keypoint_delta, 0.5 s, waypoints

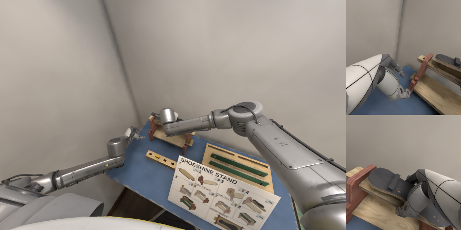R -22 625 532, -13 99 6, 42 0 91, 52, tips 13 16 134, 25 84 135, 6 84 135, -11 85 131. L -207 652 464, 60 71 37, 53 0 -85, 23, tips 14 -24 134, 17 -78 136, 7 -47 80, -11 -44 71. Base. Camera 804, 0 71 70, 100 0 0

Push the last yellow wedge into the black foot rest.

R500499500506500514494500486t502531493i499484497m500490497r500496500 L637538376430534538390535505t501500501i500500500m500500499r500500499
